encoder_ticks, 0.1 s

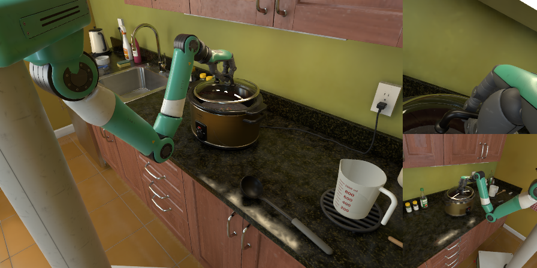R joints 35 27 126 -11 -99 18, 580 -369 281, 30 -15 -94, 51 -81 29, 0, tips 19 52 150, 32 64 153, 6 62 153. Camera -511 -383 718, 83 10 -55, 8 -100 -6
2445,2355,3480,1923,927,2247,0,19,52,150,32,64,153,6,62,153

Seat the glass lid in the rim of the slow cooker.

2447,2352,3477,1922,918,2281,0,30,81,137,28,42,142,7,53,148
